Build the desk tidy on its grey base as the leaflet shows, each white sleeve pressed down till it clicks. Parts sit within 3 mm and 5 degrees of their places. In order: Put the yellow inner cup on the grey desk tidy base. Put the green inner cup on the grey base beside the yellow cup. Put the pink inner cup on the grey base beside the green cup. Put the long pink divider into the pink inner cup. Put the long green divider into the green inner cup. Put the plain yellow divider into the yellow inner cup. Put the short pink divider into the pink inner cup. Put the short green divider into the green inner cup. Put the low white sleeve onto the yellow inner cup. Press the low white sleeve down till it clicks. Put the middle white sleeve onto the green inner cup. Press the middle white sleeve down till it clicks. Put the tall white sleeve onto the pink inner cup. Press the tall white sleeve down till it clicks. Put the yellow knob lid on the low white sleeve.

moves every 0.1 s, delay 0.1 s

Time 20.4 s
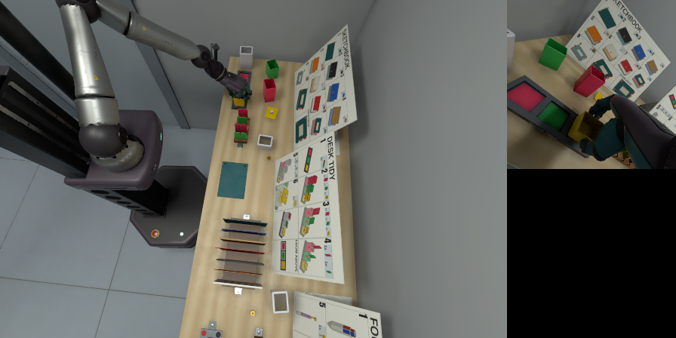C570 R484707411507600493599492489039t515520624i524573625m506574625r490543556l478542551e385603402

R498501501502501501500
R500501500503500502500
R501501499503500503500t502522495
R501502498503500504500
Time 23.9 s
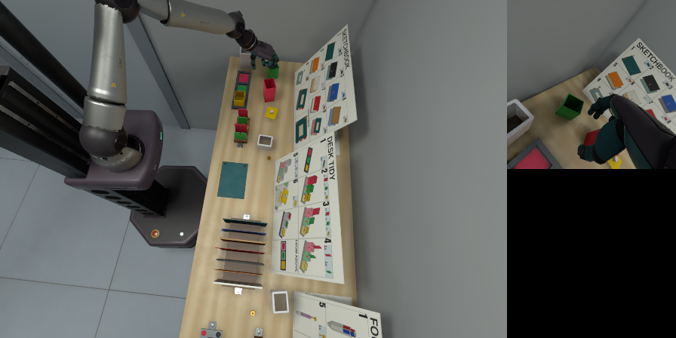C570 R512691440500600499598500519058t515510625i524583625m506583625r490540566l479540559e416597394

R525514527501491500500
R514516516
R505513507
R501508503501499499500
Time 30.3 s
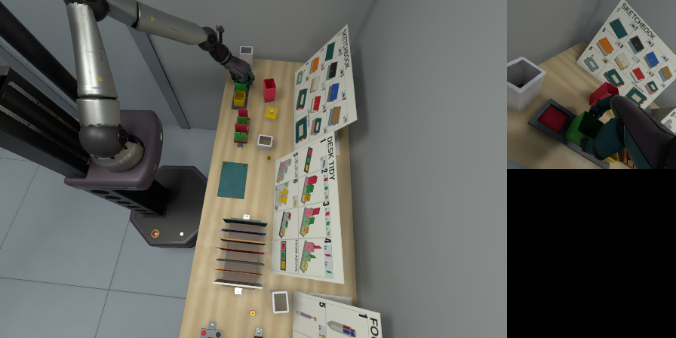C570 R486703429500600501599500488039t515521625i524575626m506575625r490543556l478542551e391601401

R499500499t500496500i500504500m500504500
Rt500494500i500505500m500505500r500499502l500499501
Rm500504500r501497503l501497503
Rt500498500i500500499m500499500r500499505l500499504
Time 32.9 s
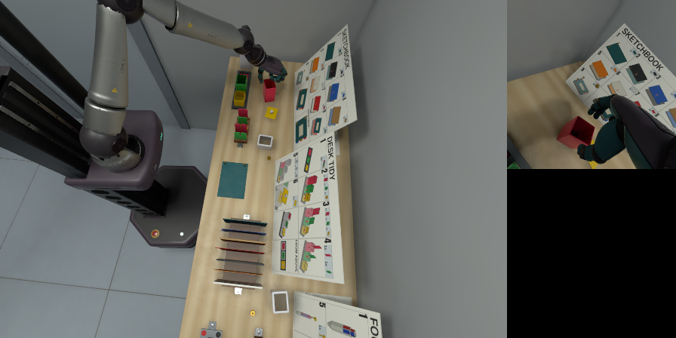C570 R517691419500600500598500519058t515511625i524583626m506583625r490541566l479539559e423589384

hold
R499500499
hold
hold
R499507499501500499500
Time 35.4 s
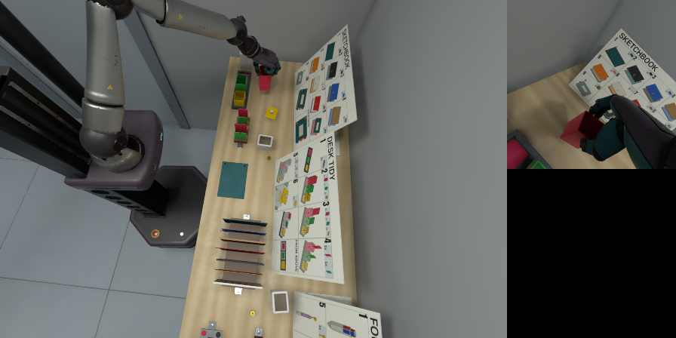C570 R510685426499600502599501511038t515521624i524574625m506574625r490541558l479540553e416588387

R457460536502513503500t501516496
R456480536502513503500i499492499m500491498r500501499l500501499
R458503534502513503500t501521495i499490498m499489497
R468530526501510503500t502526493i499487498m499487496r499501499
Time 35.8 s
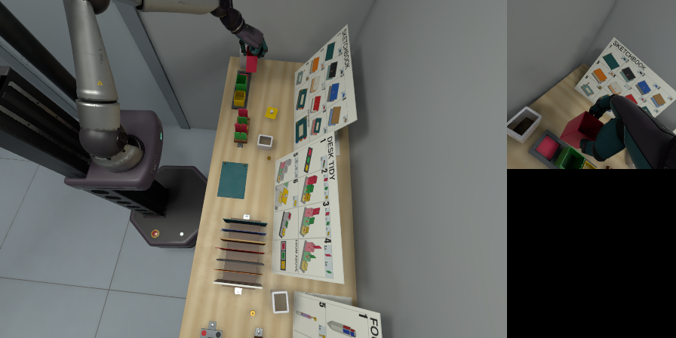C570 R496674438496600505600504496039t515520624i524574625m506574625r490542557l478541551e402587389

R480547516501506502500t502529492i499486497m500485495r499501499
R491550506i499485497m500485495
R496542501
R498527499t502528492i498487497
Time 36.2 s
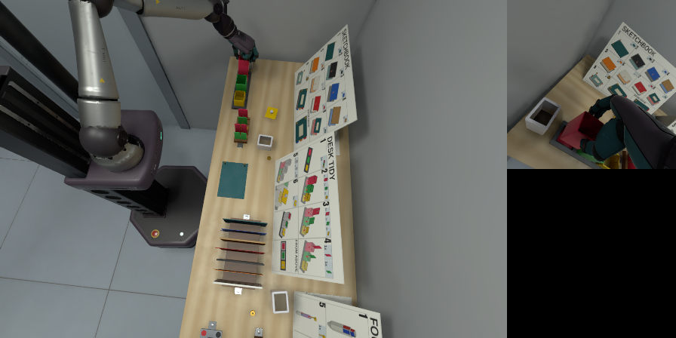C570 R490688444494600506599506489038t515520624i524573625m507574625r490543556l478542551e398595396

R499515499t503527493m499487496
Rt503525493i498488497
Rt502524494i499489498
Rm500488497
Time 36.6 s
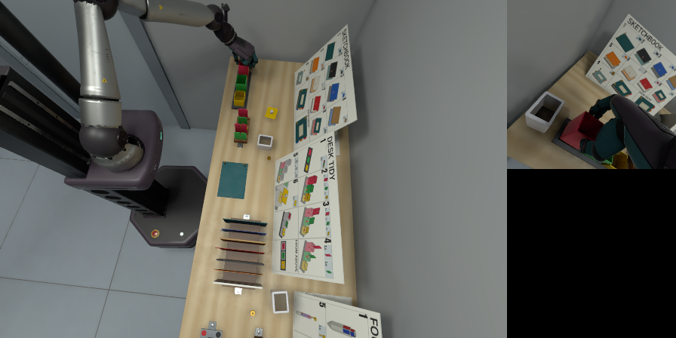C570 R490693444494600506599507489039t515520624i523573625m506573625r490543556l478542551e399598399

hold
hold
R499501499500500499500t502522495i499489498
R498504500499500499500i499490498m499489496
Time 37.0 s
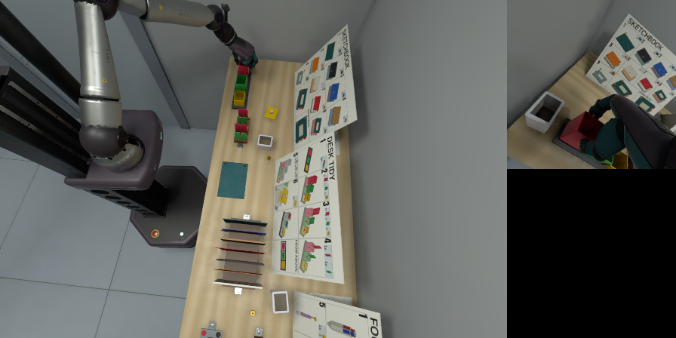C570 R490693444494600507599506489039t515520624i524574625m507574625r490543556l478542551e399598399

R498506500
R499506500
R500504498
R501502496
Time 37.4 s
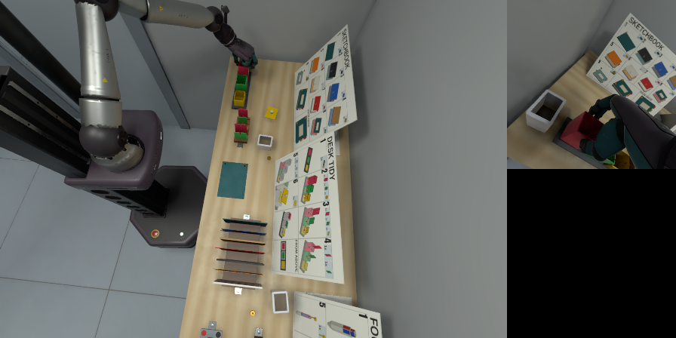C570 R490695444495600506599506489039t515520624i524574625m506573625r490543556l478542551e398600400

R500501497499500499500
R499501499498500498500
R497501501497500496500
R496501502497500496500t502523494i499489498m500489497
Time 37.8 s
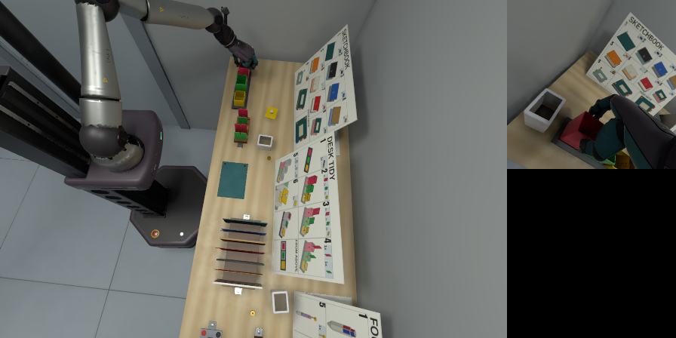C570 R490696444496600504599504489039t515520624i524574625m506573625r490543556l478542551e398600400

R496502503496500496500
R496503503497500496500t501518496i499492498m500491497
R496503503497500497500t500506499i500497499m500497499
R497501501t500499500i500501500m500501500
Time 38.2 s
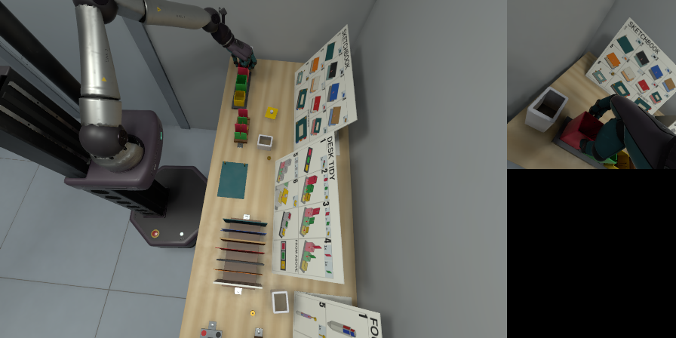C570 R489697445500600500599500489039t515520624i524574625m506574625r490543556l478542551e395603402

Rt500497500i500503500m500503500
Rt500495500i500505500m500505500
hold
Ri500502500m500501500r500499502l500499501
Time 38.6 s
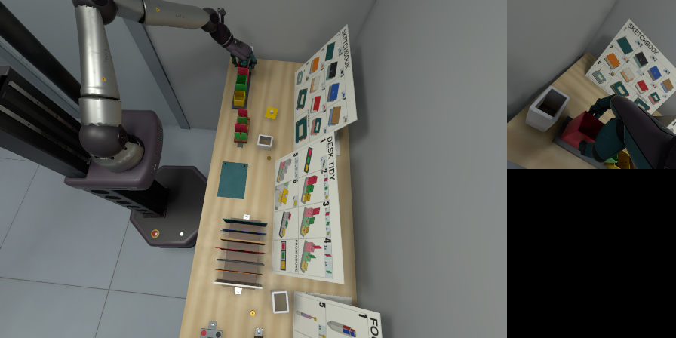C570 R489697445501600499599499489048t515516624i524578625m506578625r490543556l478542551e394605403

Rt500499500r500500504
Rr500499503l501498505
Rt500501500m500501500r500498506l501499504
Rm500501500r500499505
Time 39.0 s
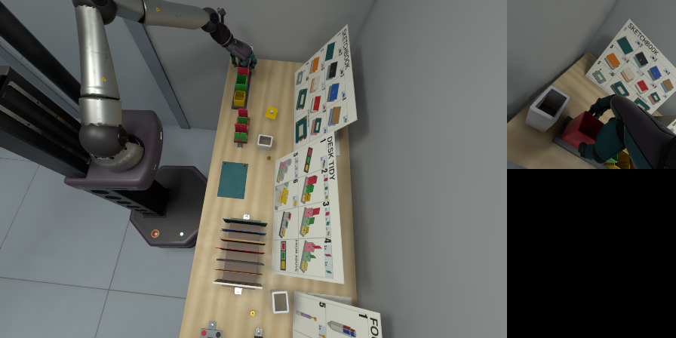C570 R489697445501600499599499489050t515514624i524579625m506578625r490542560l478540554e393605403

Rr500499505l500500502
Rr500500502
Rr500500502l500500502
hold
R500495499l501500502
R500486499e497497498
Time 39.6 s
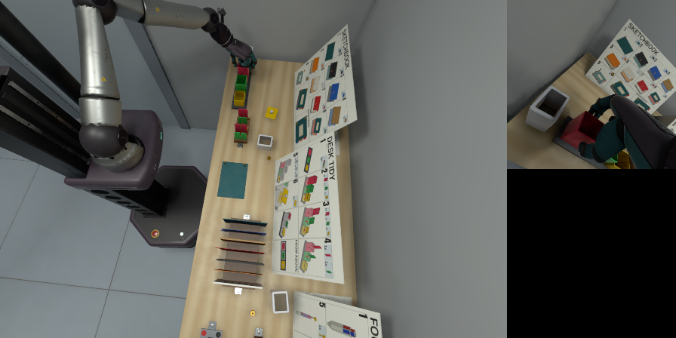C570 R489697445501600499599499489050t515515624i524579625m506579625r490540566l478540558e394605403

R500478499
R499473499
R499476499
hold
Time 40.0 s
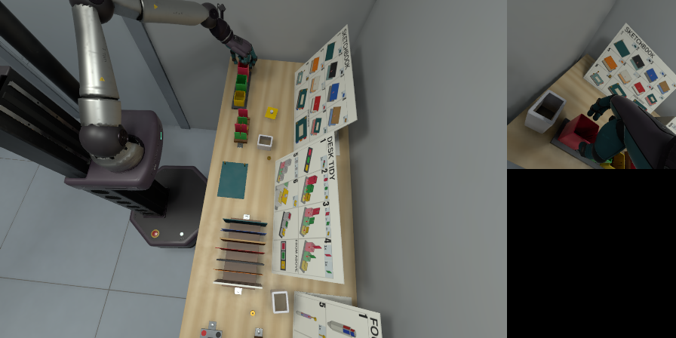C570 R489691445501600499599499489050t515515624i524579625m506579625r490540566l479539559e392602401

hold
hold
hold
hold
Rt500497500i499504501m499495498
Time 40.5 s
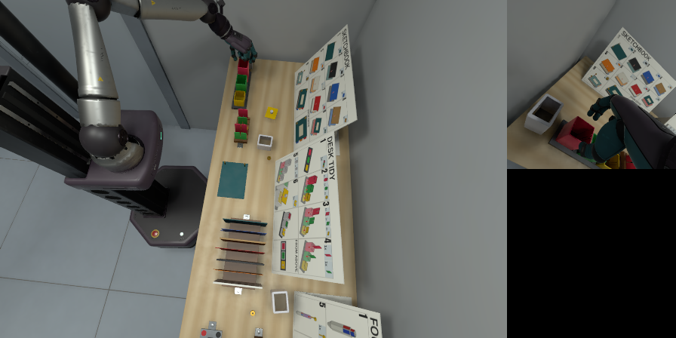C570 R489689445501600499599499489050t515515624i524579625m506579625r490540566l479539559e392601401

R499499499t500489501i497513502m499482489
Rt500480500i495519500m499470471
Rt500478498i494520497m500472458
Rt500484498i494513497m501486466
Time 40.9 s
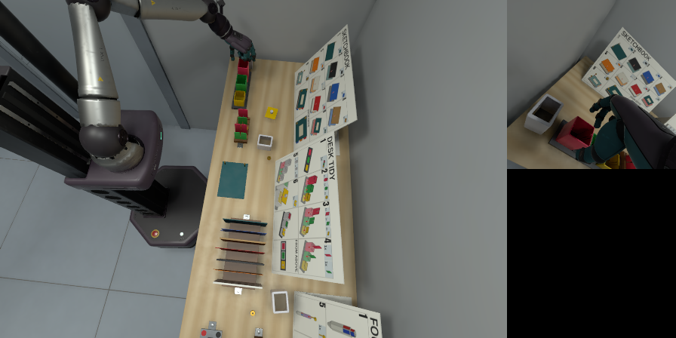C570 R489689445501600499599499489060t515500625i520596626m505552603r490540566l479539559e392601401

Rm501495481
Rm501499492
hold
R500498499t500510502i500495502
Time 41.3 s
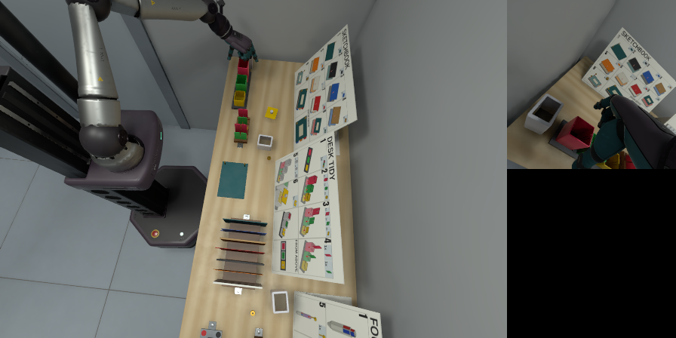C570 R489688445501600499599499489072t515488623i515606624m506543575r490540566l479539559e392601401

R500490496500498500500t500516502i500489502
R500483491500495500500t500514501i500489501
R500482480500489500500t500510500i500488500
R500487470500483500500t500508499i500490499
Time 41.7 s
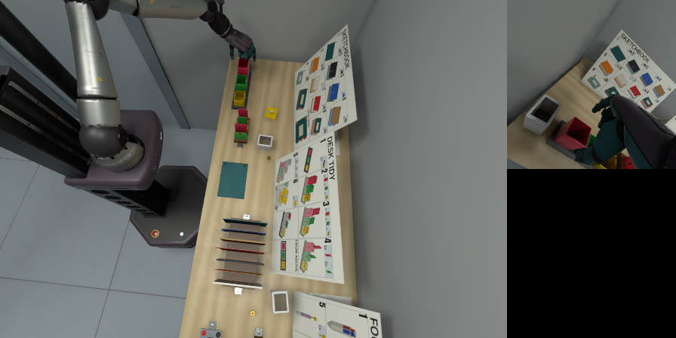C570 R489685443501600499600499494048t515505625i515592625m507544574r490540566l479539559e392597398

R500494463500479500500t500510500i500489500
R500498459500477501500t500511500i500488500
R500500458500476500500t500511500i500487500
R501501458500475500500t500509500i500488500
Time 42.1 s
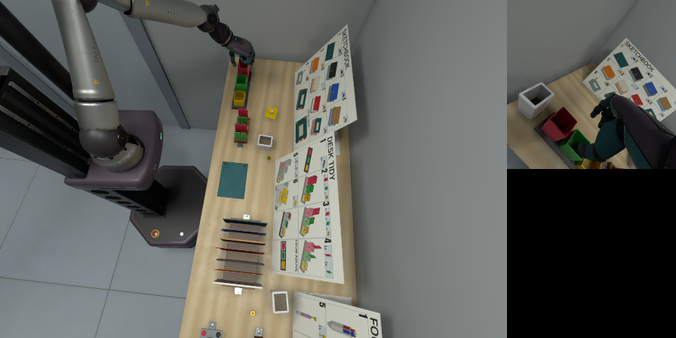C570 R489684432501600499599499515031t515515625i515579625m507544574r490540566l479539559e395587390

R500501458500475500500t500509500i500488500
R500501458501476501500t500509500i500493500
R500500460501477501500t500504500i500495500
R500500462501477500500t500505500i500497500
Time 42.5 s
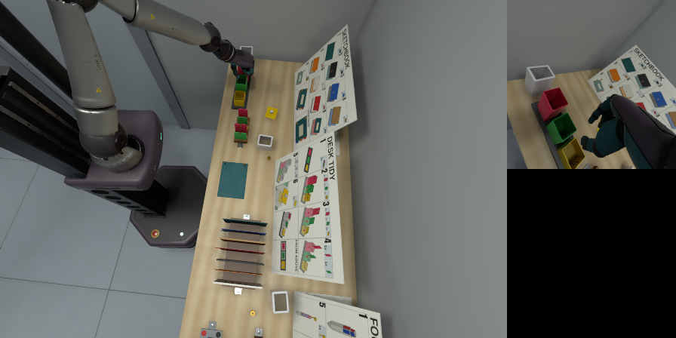C570 R489685419500600499591500541013t515526625i515566625m507543574r490540566l479539559e406575374

R500499465500479500500t500505499i500494499
R500499467500480500500t500502500i500498500e536490442
R500499469500482500500t501506499i501494499r500500499
R500499469501482500500t500501500i500502500r501500500
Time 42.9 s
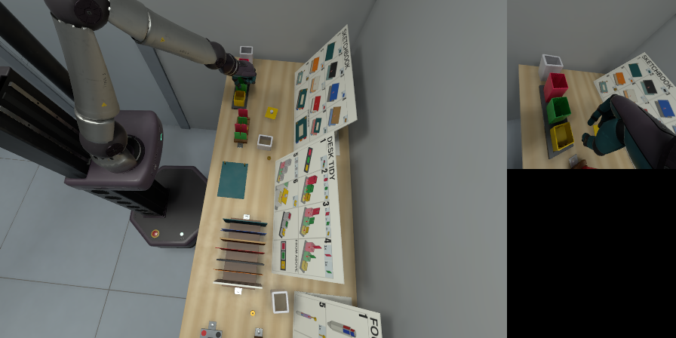C570 R489685408500600499579500561008t515530624i515562625m507543574r490540566l479539559e419569354

R501499469501482500500t500499500r501500500
R501499467501481500500r500499500e528504440
R501500464500479500500t500499500r499500500e525508438
R500500462500477500500e523512435
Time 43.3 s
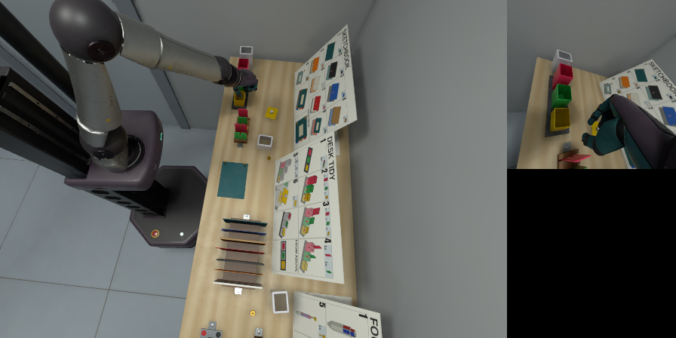C570 R489685396500600499563500578008t515530624i516563625m507544574r490540566l479539559e431570330

R501500459501476500500e521516433
R502499458501476500500e517518435
R502499458501476500500e513520440
R501500458501476500500e509520446
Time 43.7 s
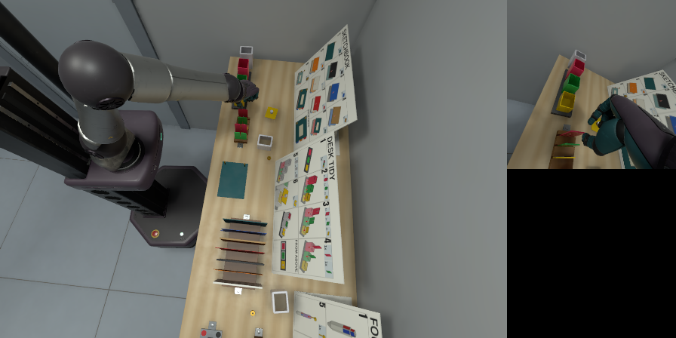C570 R489686383500600500539500592008t515530624i516563625m507544574r490540566l479540559e436575309

R501502458500476501500e507521453
R500505461500478501500e508521461
R500513471500483501500e511520471
R500517481500489500500
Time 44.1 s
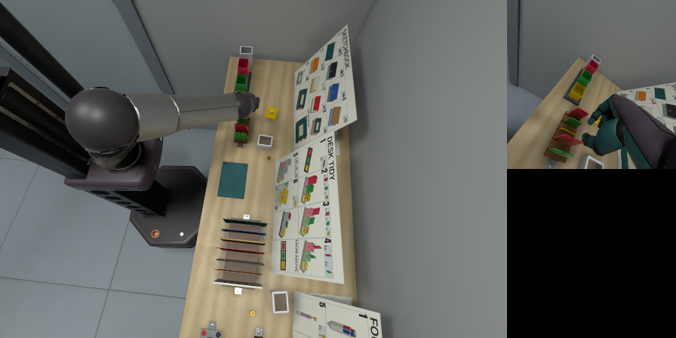C570 R490687372500600500518500598008t515530624i516563625m507544574r490540566l479540559e438580298

R500515490500494500500
hold
hold
Rt500501500
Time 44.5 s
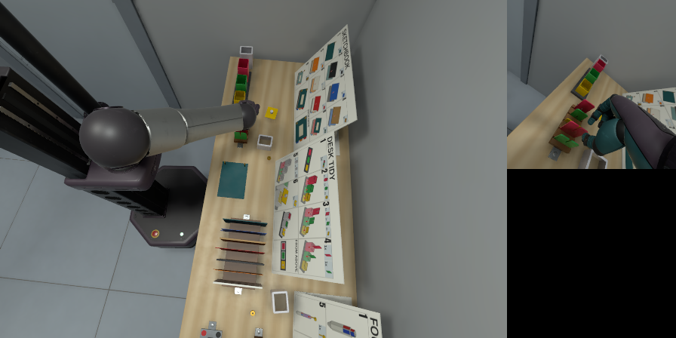C570 R490691369500600500510500599008t515530624i516563625m507544574r490540566l479540559e441584293

Rt501509498i501493498m500500499r500500499l500500499
Rt500502500i500499500m499500500r501500500l500499500
R499499500t500510497i501492498m500500498r500500499l500500499
Rt499498501i499503501m500500501r500500501l500500501
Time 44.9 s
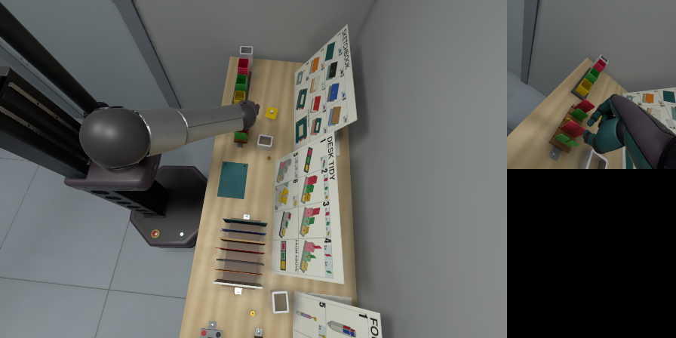C570 R490691369500600500510500599002t516535624i516560624m506544574r490540566l479539559e441584293

Rt501506498i501494498m500500499r500500499l500500499
Rt499494502i499504502m500500501r500500501l500500501
Rt500495501
hold
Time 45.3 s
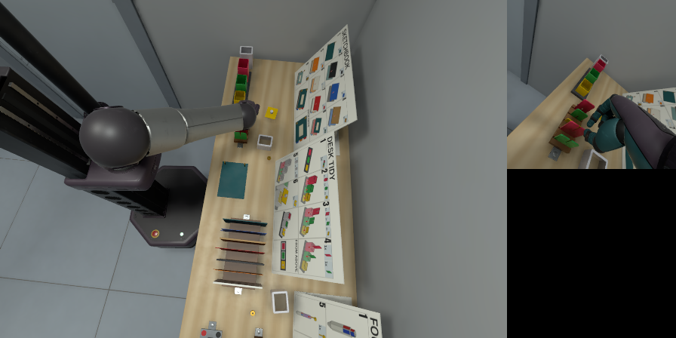C570 R490691369500600500510500599000t515536624i516559625m506543574r490540566l478539559e441584293

Ri500501500
hold
hold
R498505501
R498511502
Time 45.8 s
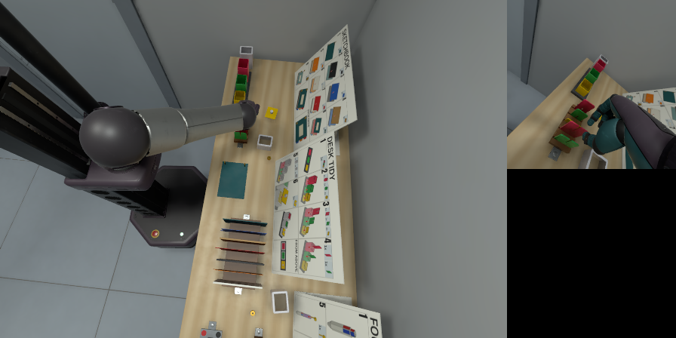C570 R490691369500600500511500599005t515533624i516561625m507544574r490540566l478539560e441585293

R498516502
R498517500
R499512499
hold
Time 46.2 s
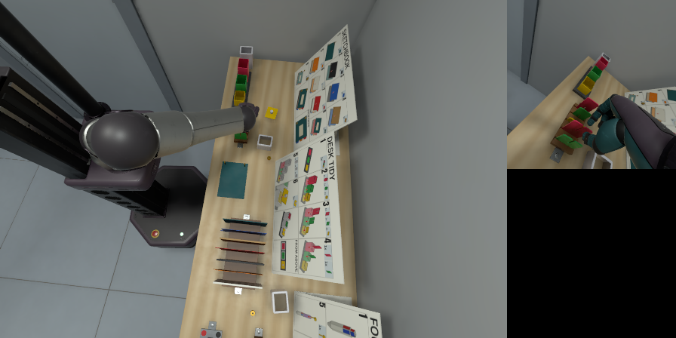C570 R490696369500600500511500599005t515533624i516561625m507544574r490540566l478539560e444587293

hold
R499500500t500504500i501495500
hold
Rt500504500i500495500
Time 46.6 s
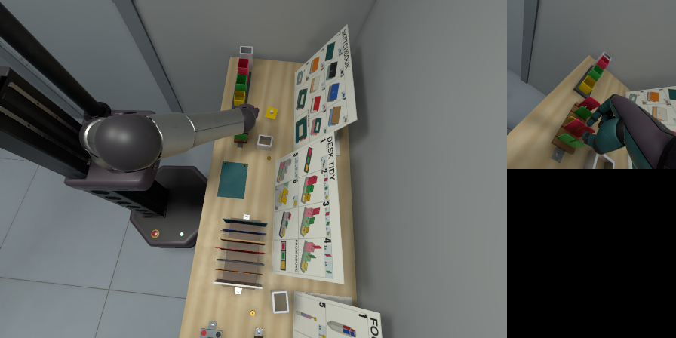C570 R489697369500600500510500599002t515534624i516559626m507544574r490540566l478539560e445588293

Rt500504500i500495500
Ri500495500
Rt500504500
Rt499500500
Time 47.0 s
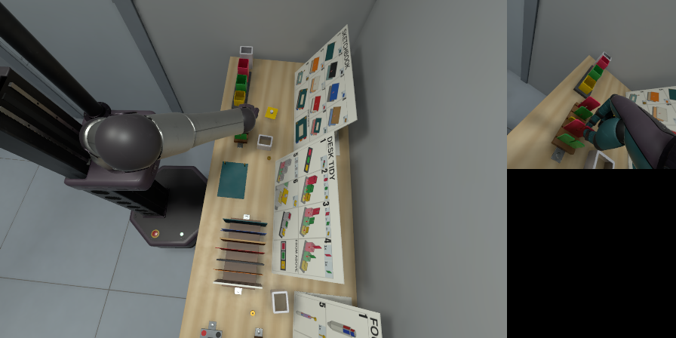C570 R489697369500600500510500599000t515538624i516554626m507544574r490540566l478539560e445588293

Rt500505498i501494498m500500499r500500499l501500499
R499498500t501507497i502492497m500500497r500500497l501500497
R499488500i501493497
R499475501500501500500t501508498i501493498m500500497r500500497l501500497
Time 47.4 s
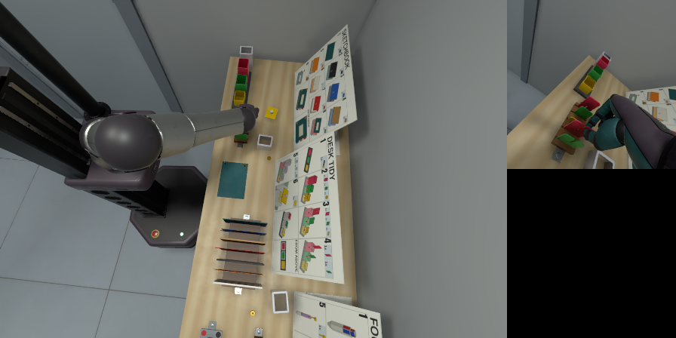C570 R489697369500600500510500599000t515539624i517552626m507544572r490540564l479539558e445588293

R499457504500504500500m500500497r500500497
R498445510500507500500m500500497r500500497l500500498
R498443520500513499500
R497449529500519499500m500500497r500500497l500500498
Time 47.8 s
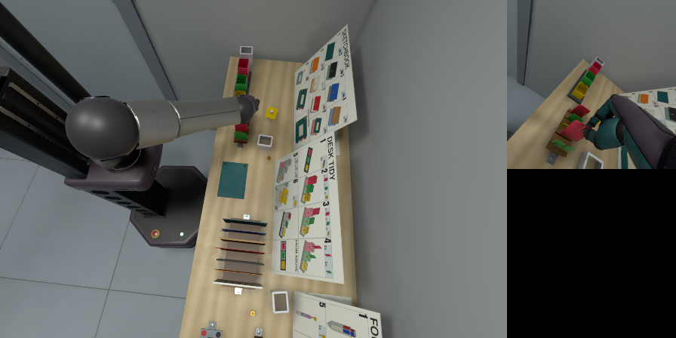C570 R490683371500600500516500599000t515539624i517552626m507544569r490540561l479539555e438581295

R497461536500523498500
R497472539500525498500
R498482539500525498500m500501498r500501499l500501499
R498488538501526498500
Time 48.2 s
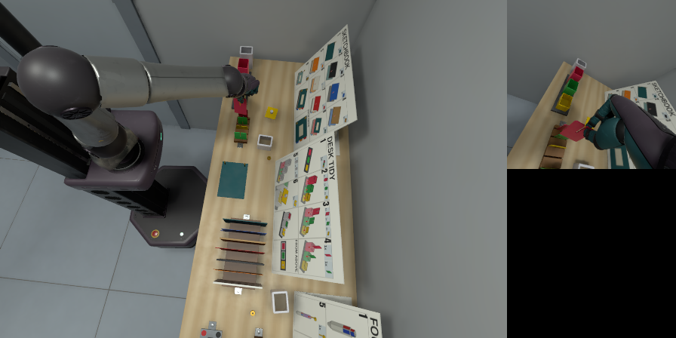C570 R489671382502600499540500592000t515539624i517552626m507544566r490540559l479539553e426570307

R498492537501525498500
R497494536501524498500r499501499l500501499
R497495535500523498500e481493548
R497496533500522498500e482496545
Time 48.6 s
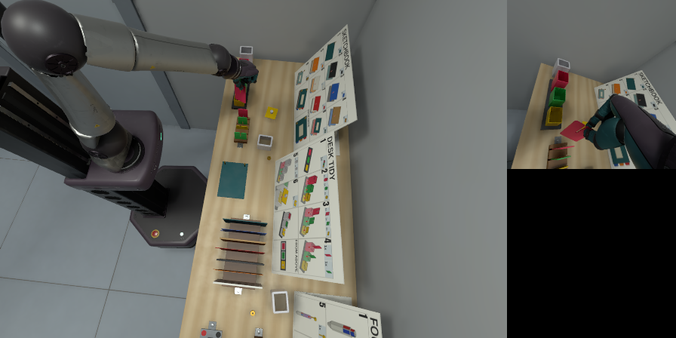C570 R489669394502600499563500577000t515539624i517552626m507545565r490541558l478541552e419565324

R498496533500522497500e483498543
R498497533501522498500e484501543
R498497535501523497500e484503544
R497497537501524498500
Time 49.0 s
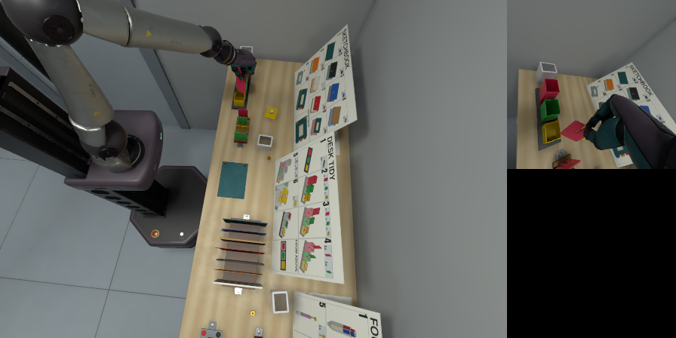C570 R489669405504600498580498560000t515539624i517552626m507545565r490541558l478541552e415564338

R497497538500525497500
R498496539500526497500
R498496539500526497500
R498497539500526497500
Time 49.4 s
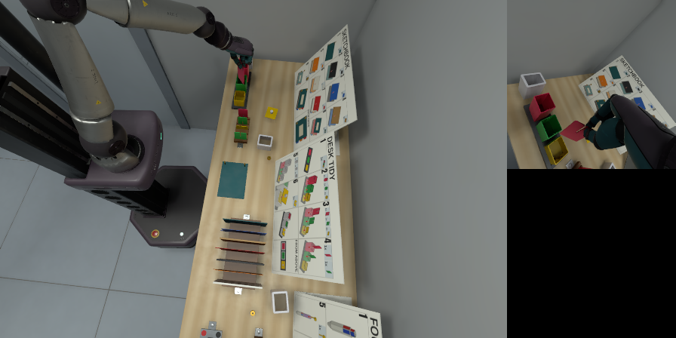C570 R489668418505600496593497535000t515539624i517552626m507545565r490541558l478541552e411567353

R497497539500526497500
R497498539500526498500
R497498539500526498500
R498498538500526498500
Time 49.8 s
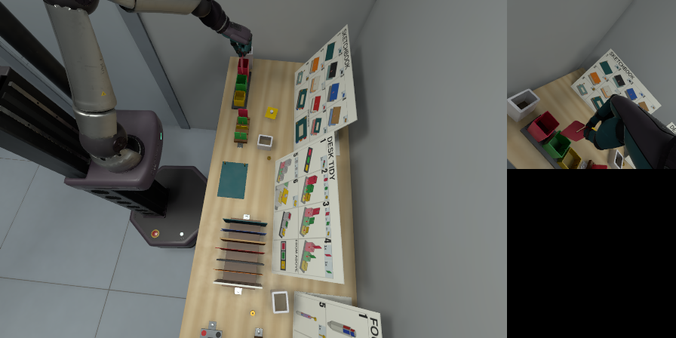C570 R489667432506600494600494503000t515539624i517552626m507545565r490541558l478541552e410574370

R498501536500524498500
R497507529500519498500
R497513521500514499500
R499513511
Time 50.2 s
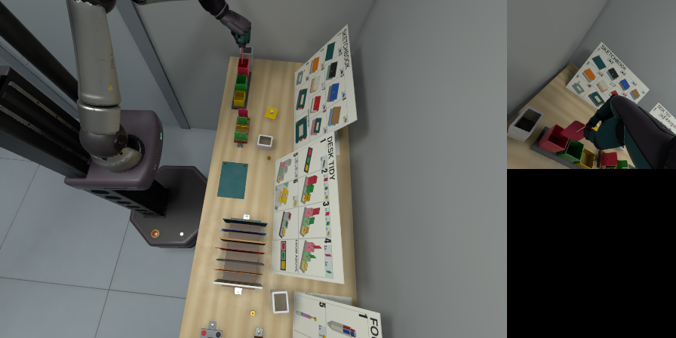C570 R489668442507599492598492482000t515539624i517552626m507545565r490541558l478541552e411581380

R499509504
hold
R499501499
hold
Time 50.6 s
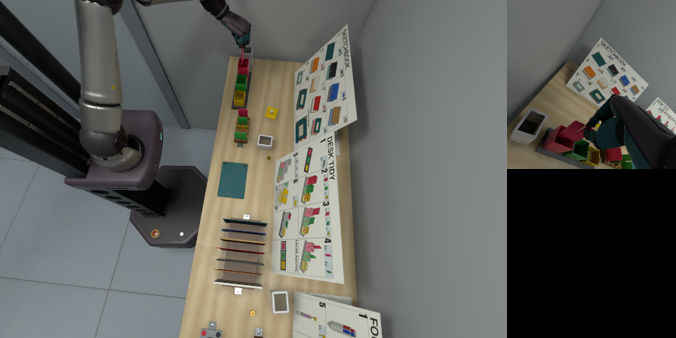C570 R489671444506599492597492477000t515539624i517552626m507545565r490541558l478541552e411585385

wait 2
R499501498501499499500
R499502498502498498500
R499503497502497497500
R499503498502497497500
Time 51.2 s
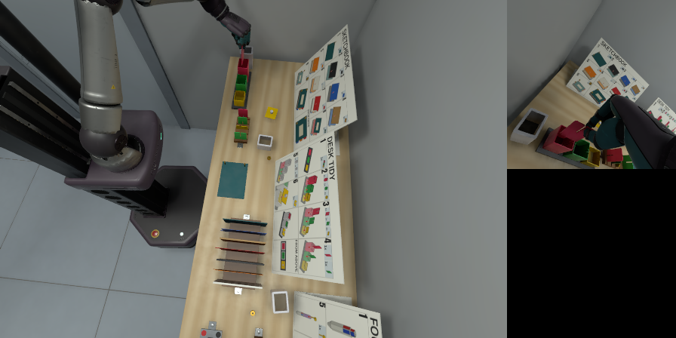C570 R489672444507599493597491478000t515539624i517552626m507545565r490541558l478541552e411585385

R499504498t502508498r500501500
R499505499
R499504500
R499503501
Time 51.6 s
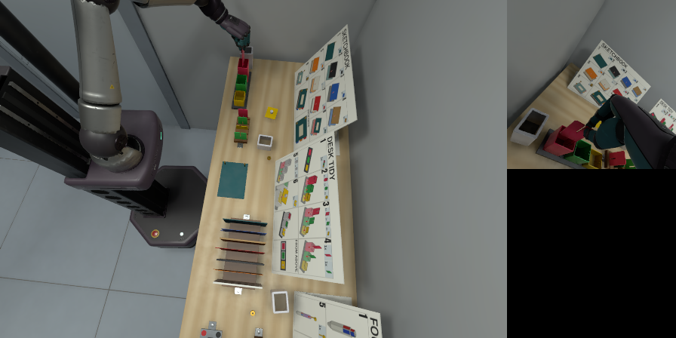C570 R489673444510599495597489480000t516539625i517552626m507545565r490542557l478541552e410584384

R499502499502500500500
R498503496504500499500
R498505494505500499500
R499506495
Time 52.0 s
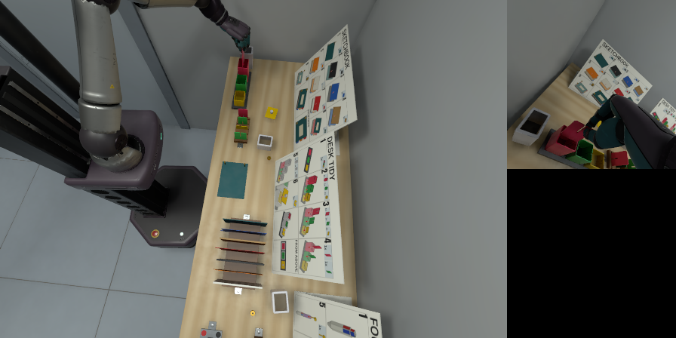C570 R489675444510599496597489480000t516539625i517552626m507545565r490542558l478541552e410585385

R499505496503500500500
R499504497502500500500
hold
R499501498
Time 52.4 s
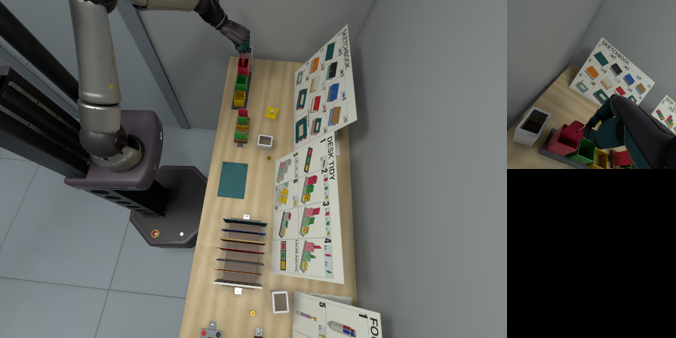C570 R488677443511599500597490480000t516539625i517552626m507545565r490542558l478541552e409584384

hold
hold
hold
R500507499
R500515499500499500500
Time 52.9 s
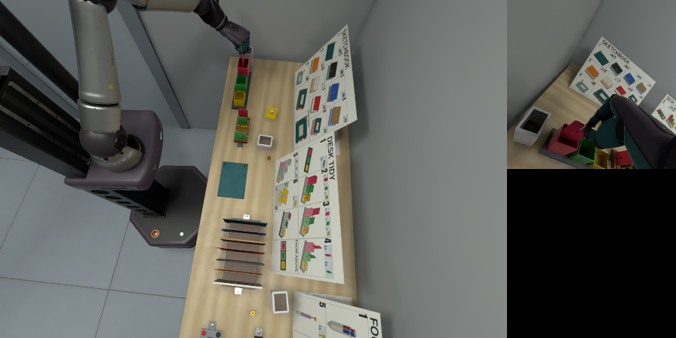C570 R488677443511599501597490479000t516539625i517552626m507545565r490542558l478541552e409584384

R499524499
R499528499
R499530499
R499529499501499500500
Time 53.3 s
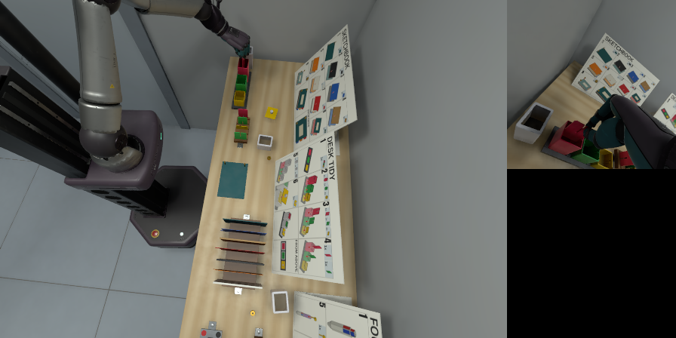C570 R489684443511599500597490480000t516539625i517552626m507545565r490542558l478541552e410586387

R499525498
R499519498t502506498i501495498
R499511498500500500500t500502499i500498499
R500505499t500499500i500501500
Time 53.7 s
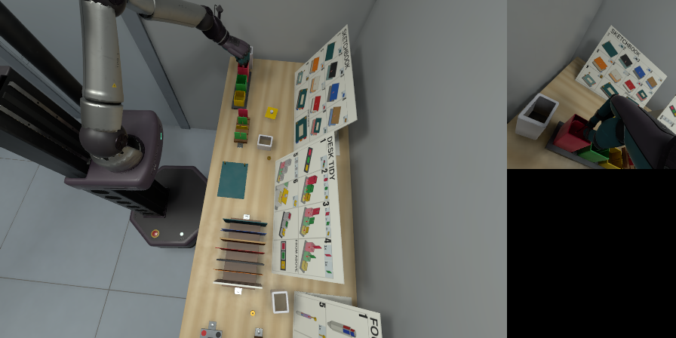C570 R488693443510599501598490481000t516539625i517552626m507545565r490542558l478541552e410590390

Rt500498500i499504501
Rt500497500i499506501
hold
R499499499
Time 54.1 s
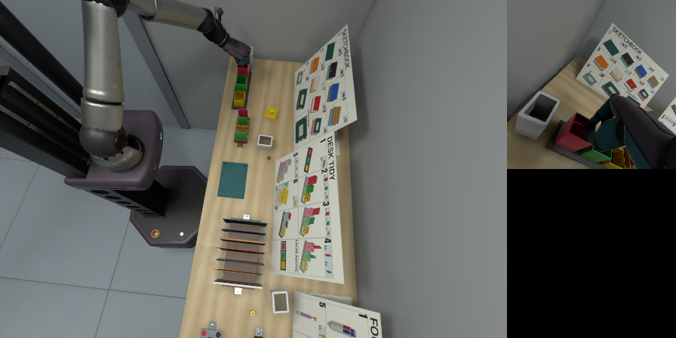C570 R489694443510599501598490481000t515535625i516552626m507545565r490542558l478541552e410591391

hold
hold
hold
hold
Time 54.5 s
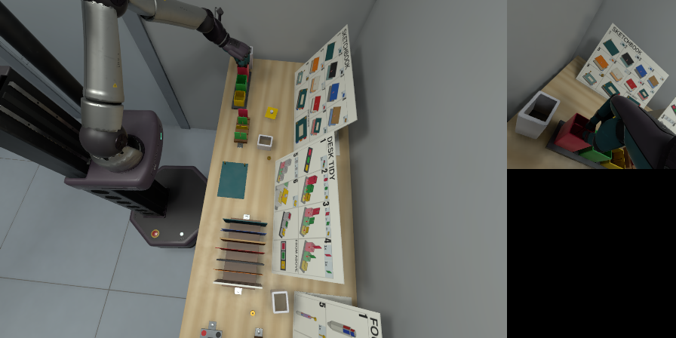C570 R489694443510599501598490481000t515534625i516552626m507545565r490542558l478541552e410591391

hold
hold
hold
hold
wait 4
